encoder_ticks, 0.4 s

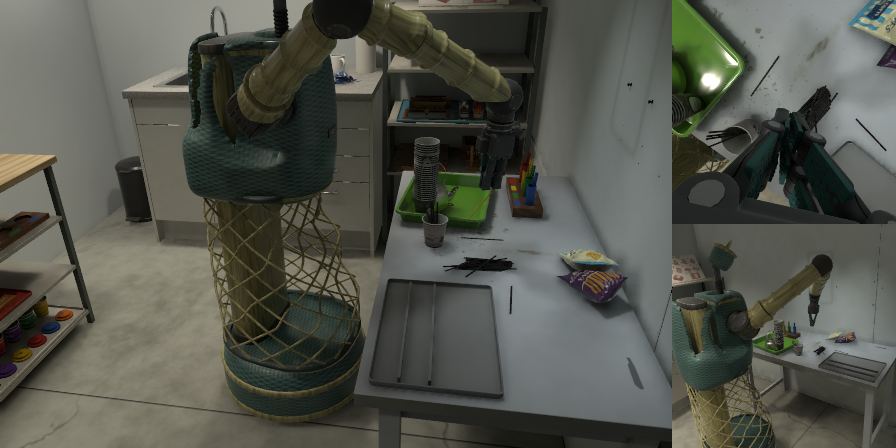R joints 132 29 40 107 -52 -58 16, 703 -122 217, -6 8 -99, 55 -83 -10, 3. Torso joints 592. Base. Camera 874 -1502 778, -37 82 -45, 92 39 -4
3545,2383,2506,3266,1457,1391,2228,3,592,0,0,2048

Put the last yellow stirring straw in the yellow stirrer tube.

3543,2305,2554,3273,1441,1493,2300,4,592,0,0,2048
